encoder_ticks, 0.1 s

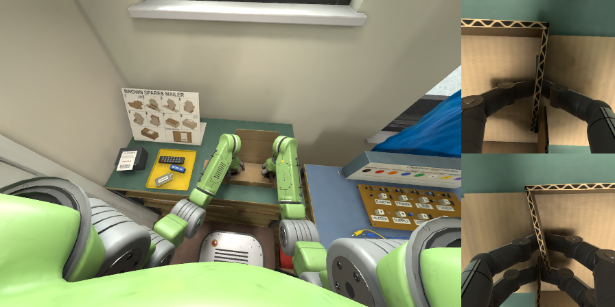R joints -4 -16 50 70 132 131 46, 463 -169 28, 1 0 -100, 0 100 0, 0, tips 18 -1 144, 18 13 140, -18 7 138, -18 -7 138. L joints -21 -3 34 74 133 130 65, 466 45 15, 2 -1 -100, -1 100 -1, 0, tips 19 5 144, 18 -10 139, -18 -69 147, -18 70 146. Torso joints 691. Base. Head 6 57. Camera 97 7 765, 54 5 -84, 10 -99 0
1998,1868,2619,2845,3553,3538,2577,0,18,-1,144,18,13,140,-18,7,138,-18,-7,138,1806,2012,2432,2890,3565,3527,2784,0,19,5,144,18,-10,139,-18,-69,147,-18,70,146,691,0,0,2048,2113,2699

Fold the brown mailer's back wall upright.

1988,1877,2607,2839,3558,3531,2592,0,18,10,139,18,3,134,-18,-3,133,-18,3,134,1802,2022,2416,2874,3568,3514,2795,0,19,2,143,18,-3,137,-18,-67,148,-18,64,149,690,0,0,2048,2113,2699
